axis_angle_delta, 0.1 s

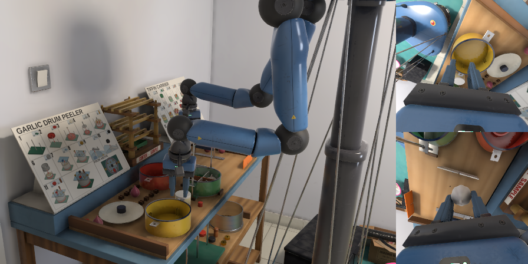R 536 -210 944, -5 0 -100, 89 46 -5, 43. L 336 277 938, 8 -16 -98, 96 29 3, 30. Base. Camera -168 1253 1480, 40 -87 -30, -91 -42 3

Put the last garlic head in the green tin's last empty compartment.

right position: -2.5 5.5 -1.2; rotation: 0.13 0.25 0.96 5.7; gripper: 3.3
left position: -1.3 -1.2 -2.7; rotation: -0.03 0.11 -0.99 9.6
base: 0.0 0.0 0.0
